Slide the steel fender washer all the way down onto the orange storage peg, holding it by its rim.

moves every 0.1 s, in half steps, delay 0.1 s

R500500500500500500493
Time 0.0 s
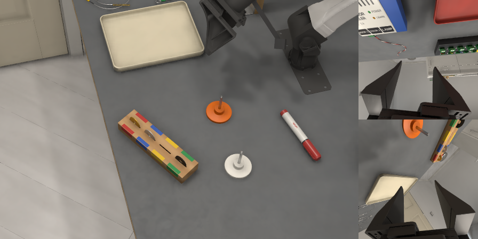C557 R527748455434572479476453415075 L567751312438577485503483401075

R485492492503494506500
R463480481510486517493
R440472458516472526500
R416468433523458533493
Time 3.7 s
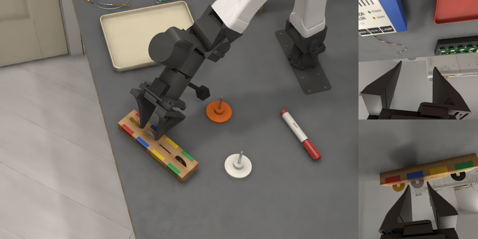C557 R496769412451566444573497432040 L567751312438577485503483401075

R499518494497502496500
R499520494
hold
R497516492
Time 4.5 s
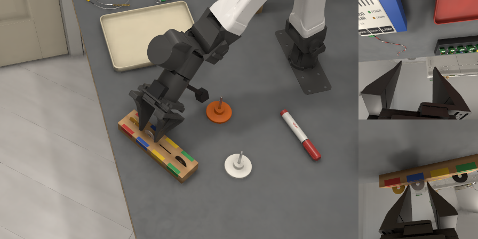C557 R495771412450566443573496432040 L567751312438577485503483401075

R504514497
hold
R504514497499500496497
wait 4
R500492502500502498500
R497470505498504498500
R497456506
R499442508497506496500
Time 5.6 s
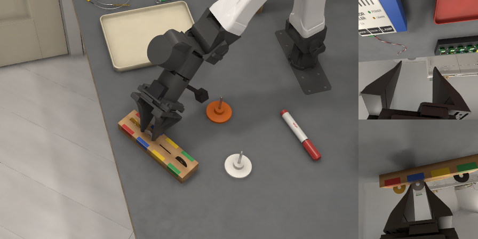C557 R495771412450566444573496431029 L567751312438577485503483401075

R504432512496514488500
R506424515495524480500
R513426518493536467500
R523434523491548453500
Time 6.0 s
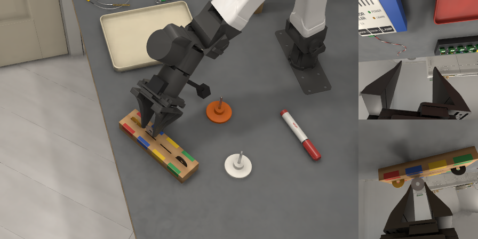C557 R495765412451567445570493429029 L567751312438577485503483401075

R536450527491560437500
R551464529491570422500
R562468528488574415500
R570466525484576411500
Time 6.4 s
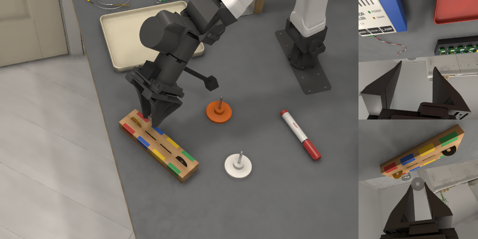C557 R497757414455575451551477417029 L567751312438577485503483401075

R578460525482576412500
R584458527480576412500
R595466527479576410500
R601474528479576408500
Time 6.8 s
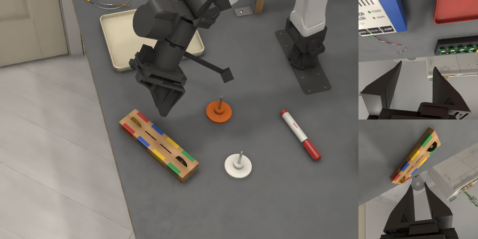C557 R504752417467584457514459410029 L567751312438577485503483401075

R603480528479578408500
R601478526479578410500
R596480523478578412500
R598486523478578412500
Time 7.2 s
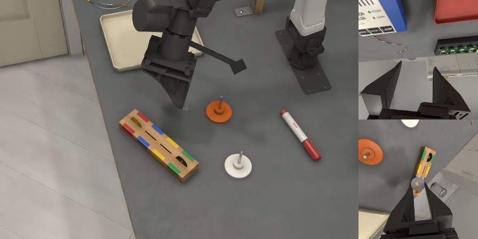C557 R514751421484589458471455415029 L567751312438577485503483401075

R596492521477576410500
R590494520478576412500
R581494517478576414500
R575494514478574416500
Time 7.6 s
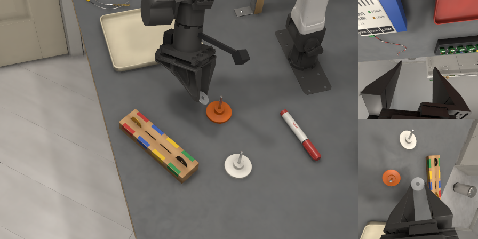C557 R525752425502588453433467434029 L567751312438577485503483401075

R566496511479570422500
R556498508482562430500
R545498506484552442500
R533498504487542453500
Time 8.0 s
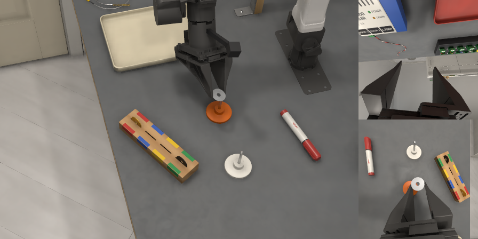C557 R533754428515582445410489458029 L567751312438577485503483401075

R522496501489532467500
R516494500491524477500
hold
hold
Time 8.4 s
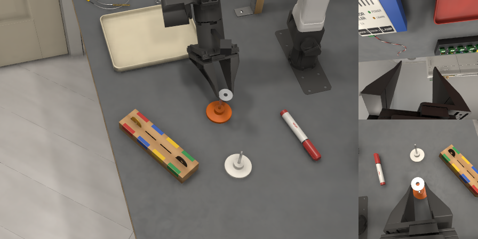C557 R536755429520578441404502471029 L567751312438577485503483401075

hold
hold
R503502506495500497500
R500512512497496496500
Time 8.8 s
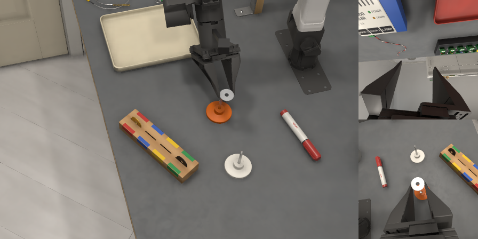C557 R536755429520577439404504473029 L567751312438577485503483401075

R496522517
R495532519495494497500
R495534519
R492530517
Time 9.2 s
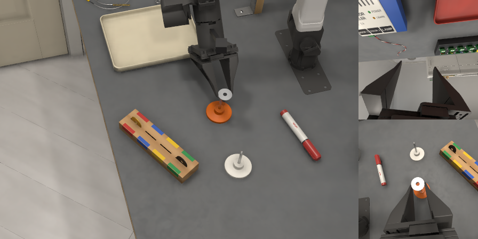C557 R536758431522576439404506472029 L567751312438577485503483401075

R492526515496496501500
R494524513
R495520509
R495516507
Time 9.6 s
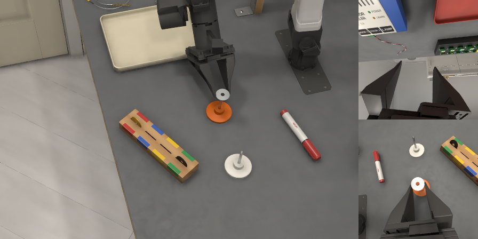C557 R535760433523576439404506471029 L567751312438577485503483401075

R497512505
hold
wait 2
R496504503498498498500
R497504505497496496500
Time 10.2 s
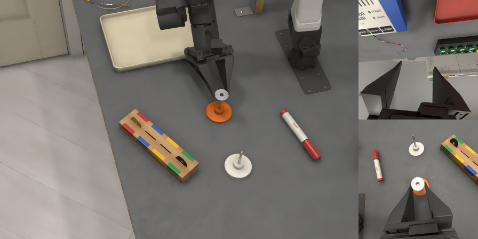C557 R534761433523575439405505471029 L567751312438577485503483401075

R497512506499496496500
R499522508502494498500
R499526508
R499530508504496499500
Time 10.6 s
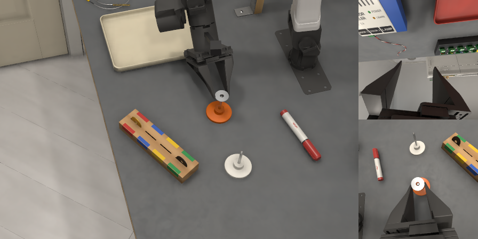C557 R535763433526575439405507469029 L567751312438577485503483401075

R499536504
R500540502506500501500
R502544500
R504548497506500501500
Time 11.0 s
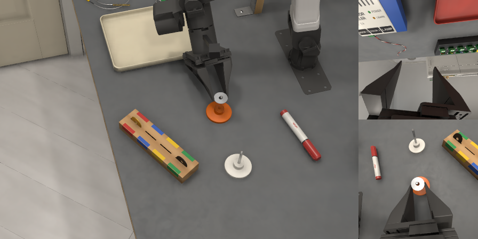C557 R535765433526575439405507468029 L567751312438577485503483401075

R502550500506502501500
R502550500506502501500
R502548500506502501500
R504544499506502501500
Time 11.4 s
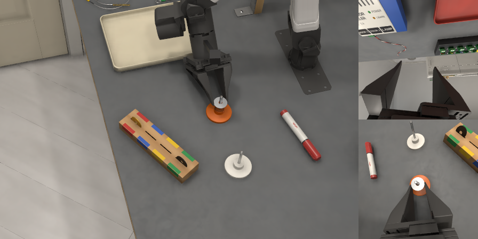C557 R535770433525576440405507469029 L567751312438577485503483401075

R502540500
R504536499
R504532501
R506528501
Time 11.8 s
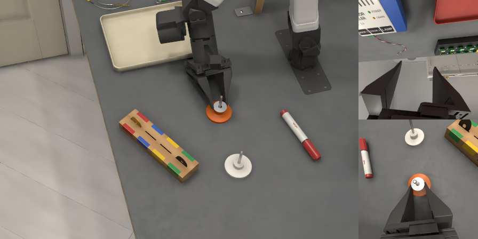C557 R535773433523577440405506470029 L567751312438577485503483401075

hold
hold
R506518501506500497513
hold
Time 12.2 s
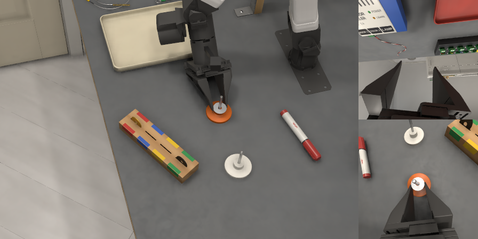C557 R535774433523577440405505470036 L567751312438577485503483401075

hold
hold
R506510501504500497508
R505492509504498497500
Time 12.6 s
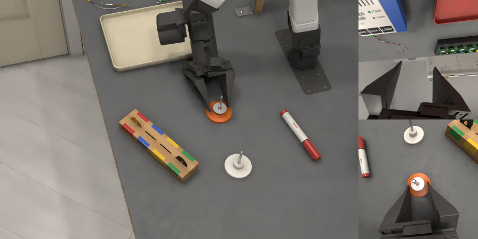C557 R535774433523577441405505470050 L567751312438577485503483401075

R502468518502496500510
R500442532
R496414543502494500510
R490388556
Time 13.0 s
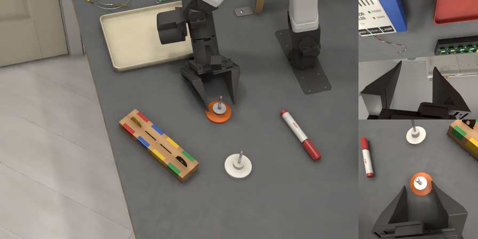C557 R535771435524577441405507470070 L567751312438577485503483401075

R489376564500494502505
R491380566500496502500
R491392564500496502500
R499416549
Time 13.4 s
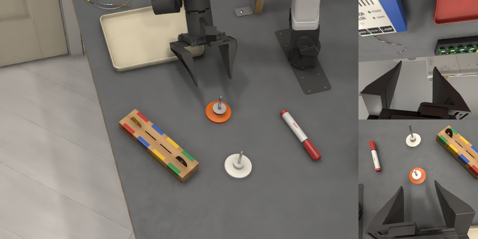C557 R530757443520578440404503471075 L567751312438577485503483401075

R506442531502496500500
R512464516
hold
hold
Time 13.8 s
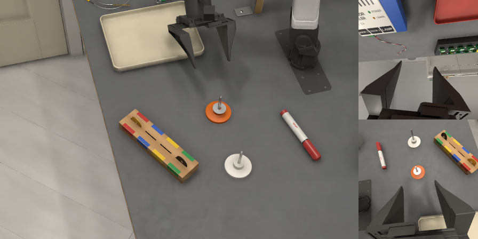C557 R530751446522577440404504471075 L567751312438577485503483401075

hold
hold
hold
hold
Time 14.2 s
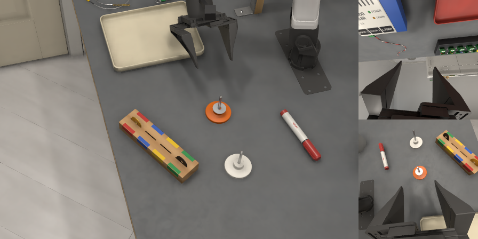C557 R531751446523577440405505471075 L567751312438577485503483401075

hold
hold
hold
hold
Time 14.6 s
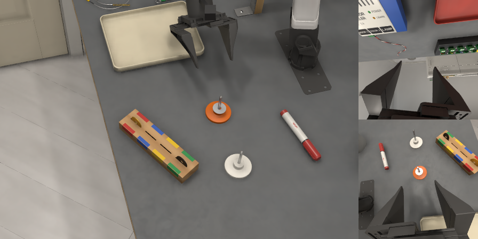C557 R531751446523577440405505471075 L567751312438577485503483401075

hold
hold
hold
hold
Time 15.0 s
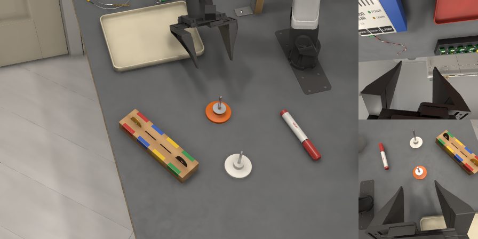C557 R531751446523577440405505471075 L567751312438577485503483401075

done
